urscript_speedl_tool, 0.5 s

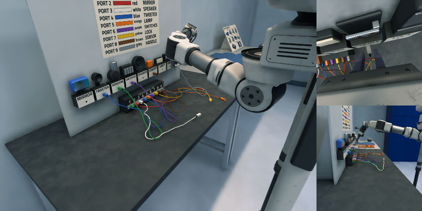R 93 321 1182, -36 88 29, 62 0 78, 27. Base. Camera 497, -2 47 88, 100 4 0

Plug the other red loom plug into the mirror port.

speedl(in_tool([-0.094, -0.043, -0.107, -0.49, -0.05, 0.97]), a=5)
rq_move(193)
set_base([0.000, 0.000, 0.000])
